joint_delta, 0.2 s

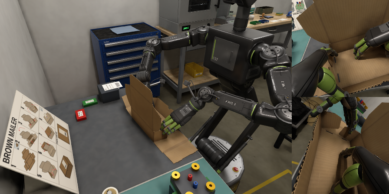R joints 78 30 -95 80 100 -40 -30, 531 -32 13, 3 5 -100, 32 95 6, 96, tips 14 -18 119, 24 106 124, 6 107 125, -10 40 66, -21 39 59. L joints 65 48 -81 119 35 -62 95, 479 96 53, 5 -42 -91, -99 -13 0, 96, tips 17 20 118, 20 -115 117, 8 -123 113, -14 -125 111, -28 -116 93. Torso joints 422. Base. Camera 912 670 687, -38 -74 -56, -88 47 -3

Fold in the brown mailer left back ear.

R498488488481496486505498t499503501i500499500m497493503r500500500l501500500 L506490497482520491491500t499502499i500496498m497501501r501506504l500501500 B500500500
